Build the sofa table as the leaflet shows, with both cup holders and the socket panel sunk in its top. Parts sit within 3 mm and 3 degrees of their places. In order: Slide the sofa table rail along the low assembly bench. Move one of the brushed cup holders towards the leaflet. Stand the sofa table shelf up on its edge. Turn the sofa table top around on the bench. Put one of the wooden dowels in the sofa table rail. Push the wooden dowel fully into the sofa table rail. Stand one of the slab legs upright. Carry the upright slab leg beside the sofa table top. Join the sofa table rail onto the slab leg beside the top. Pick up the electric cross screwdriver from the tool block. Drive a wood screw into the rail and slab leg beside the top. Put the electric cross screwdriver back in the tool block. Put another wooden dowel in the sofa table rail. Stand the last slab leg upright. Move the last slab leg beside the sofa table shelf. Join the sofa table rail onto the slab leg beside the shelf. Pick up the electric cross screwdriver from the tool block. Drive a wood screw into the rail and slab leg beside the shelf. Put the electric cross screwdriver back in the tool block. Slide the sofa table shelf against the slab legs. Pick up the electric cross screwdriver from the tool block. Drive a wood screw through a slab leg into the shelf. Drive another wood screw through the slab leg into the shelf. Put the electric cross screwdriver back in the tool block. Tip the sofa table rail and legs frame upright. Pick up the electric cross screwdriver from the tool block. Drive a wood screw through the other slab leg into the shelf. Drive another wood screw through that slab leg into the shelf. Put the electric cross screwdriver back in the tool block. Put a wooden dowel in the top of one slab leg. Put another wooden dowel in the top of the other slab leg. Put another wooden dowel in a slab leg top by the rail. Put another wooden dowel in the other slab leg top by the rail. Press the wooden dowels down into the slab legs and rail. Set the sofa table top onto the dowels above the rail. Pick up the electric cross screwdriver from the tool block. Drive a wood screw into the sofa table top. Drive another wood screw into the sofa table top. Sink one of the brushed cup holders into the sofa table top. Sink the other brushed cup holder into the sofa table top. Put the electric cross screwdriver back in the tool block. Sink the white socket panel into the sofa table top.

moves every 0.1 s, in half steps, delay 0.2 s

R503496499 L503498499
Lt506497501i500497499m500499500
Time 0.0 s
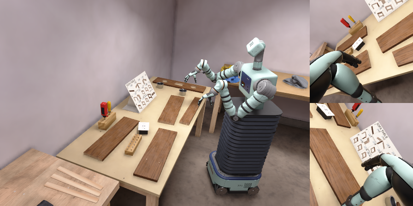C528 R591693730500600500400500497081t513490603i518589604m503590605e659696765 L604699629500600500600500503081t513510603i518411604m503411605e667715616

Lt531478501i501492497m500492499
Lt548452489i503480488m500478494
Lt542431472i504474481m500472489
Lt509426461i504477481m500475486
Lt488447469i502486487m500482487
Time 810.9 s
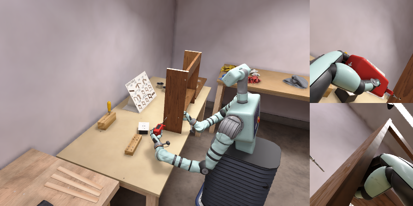C528 R553725628407510534490401503023t513520604i518556605m504555605e657734654 L511725572534491594589534471033t528483604i514434606m502441604e586744503

Ri500496500
Rt500504500i500499500
Rt500504500i500501500
Rt500499500i500499500m501499500
Rt501517494i499486495m501493497
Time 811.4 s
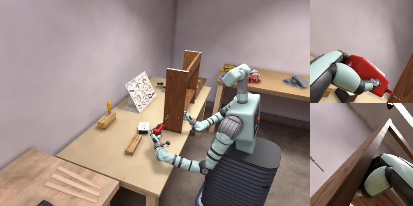C528 R553725628407510534490401503017t513524604i518554605m503554605e657734654 L511725572534491594589534471033t528483604i514434606m502441604e586744503

Rt504533483i499475488m501487494
Rt507543472i499468482m501483492
hold
hold
hold
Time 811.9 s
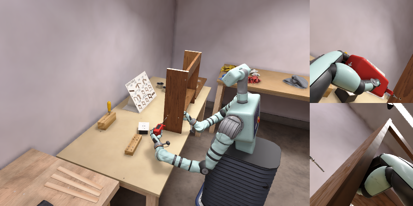C528 R553725628407510534491400503013t513527604i517552605m504552604e657734654 L511725572534491594589534471033t528483604i514434606m502441604e586744503

hold
L503496503
L506496506502500501500
L509494511503500499500
L512494514503500499500e501502503
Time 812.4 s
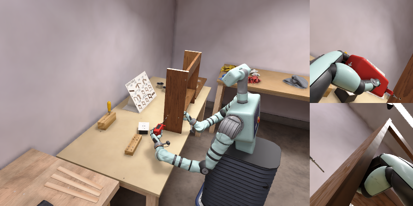C528 R553725628407510534491400503012t514527604i518552605m506552605e657734654 L511725572534491594589534471033t528483604i514434606m502441604e586744503

L511496512e499500496
L508496509e497498495
Le496498499
hold
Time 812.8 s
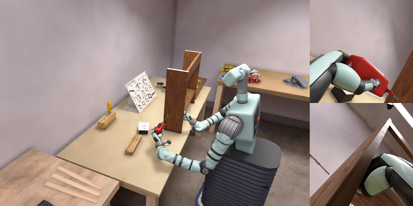C528 R553725628407510534491400503012t514527604i518551605m506552605e657734654 L513725575533490594590534472033t528483604i514434606m502441604e587745504

hold
L502496501
L503496503
hold
L503494503
L503494505
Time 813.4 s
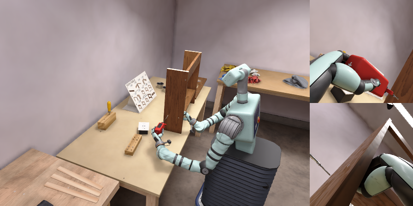C528 R553725628407510534491400503012t514527604i518551605m506552605e657734654 L513725576534490594590534472033t528483604i514434606m502441604e587745503

L504496506503500499500
L505496504
L503496503
L503496503
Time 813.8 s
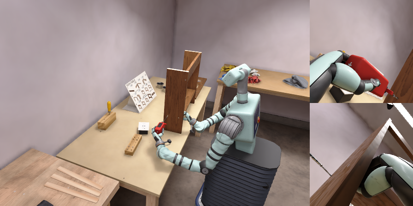C528 R553725628407510534491400503012t514527604i518551605m506552605e657734654 L513725577534489594590534472033t528483604i514434606m502441604e587745504

Rt507542472i498470483m498484492 L503496503
L503496503
L503494503
hold
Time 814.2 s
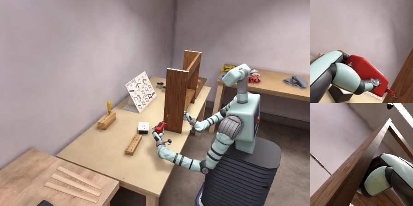C528 R553725628407510534491400503012t514527604i518551605m506552605e657734654 L514725578533489594590534472033t528483604i514434606m502441604e587745505

L502496501
hold
hold
L503496503
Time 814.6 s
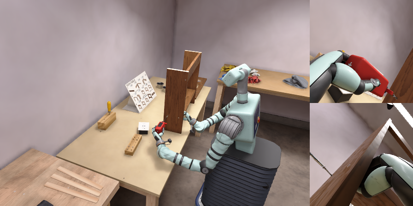C528 R553725628407510534491400503012t514527604i518551605m504552605e657734654 L514725579533489594590534472033t528483604i514434606m502441604e587745505

L504496506e494498494
L506496508e493498489
L507496511e496498494
L507496511
